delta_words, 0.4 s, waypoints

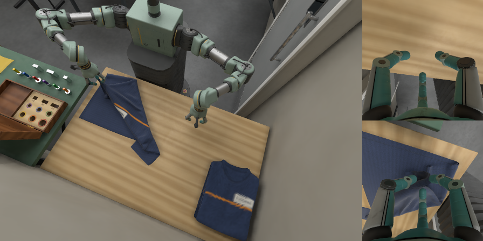R -477 902 563, 0 100 0, 59 0 81, 30, tips 0 -23 147, 21 12 147, -20 12 146. L 125 903 333, 0 100 0, -94 0 -33, 60, tips 0 38 147, 33 -19 147, -33 -19 147. Base. Camera 1822, 4 94 33, 100 -4 0

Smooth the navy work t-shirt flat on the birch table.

R right 28 up 30 away 7 open 1i501500500m500500500 L right 0 close 1t500500500i500500500m500500500 B500500500
